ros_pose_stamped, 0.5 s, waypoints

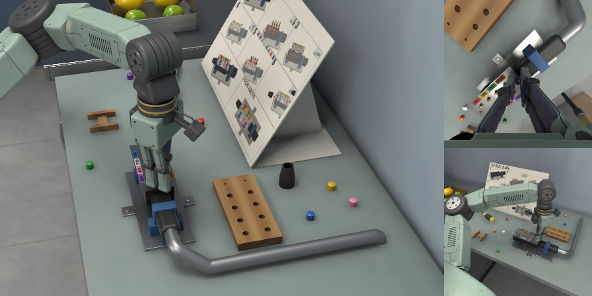R 661 -93 87, 0 0 -100, -68 -74 0, 8. Camera 521 -1103 905, 19 78 -60, 97 -24 0
pose: {position: {x: 0.6609, y: -0.0929, z: 0.0873}, orientation: {x: -0.932, y: 0.362, z: 0.002, w: 0.002}}
gripper: {position: 0.0082}

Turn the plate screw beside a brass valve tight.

pose: {position: {x: 0.6562, y: -0.0950, z: 0.0872}, orientation: {x: -0.720, y: 0.693, z: 0.002, w: 0.000}}
gripper: {position: 0.0000}
